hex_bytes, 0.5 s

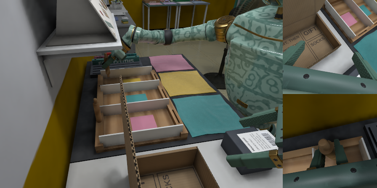R -187 378 807, -73 67 -13, -17 0 98, 21. L 200 280 242, -58 71 41, 57 0 82, 110. Base. Camera 522, -1 57 82, 100 1 0

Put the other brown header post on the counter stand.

85E742AB5800800800FFF800800800800800800000800800800
